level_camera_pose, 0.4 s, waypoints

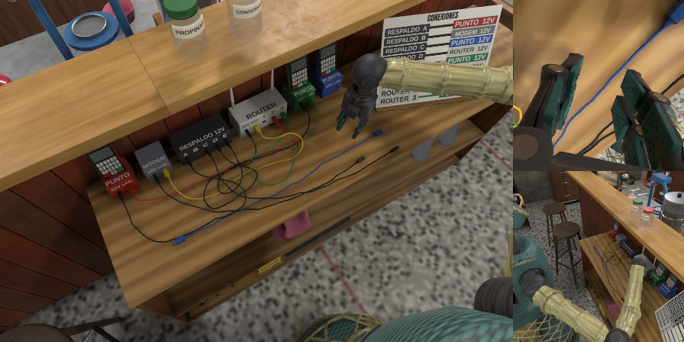R 266 866 629, 0 100 0, 81 0 -59, 42. Base. Camera 958, -3 88 48, 100 3 0
R566716407500600500581500441042 B500500500

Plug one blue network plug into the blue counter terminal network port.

R592725412500600500550500413042
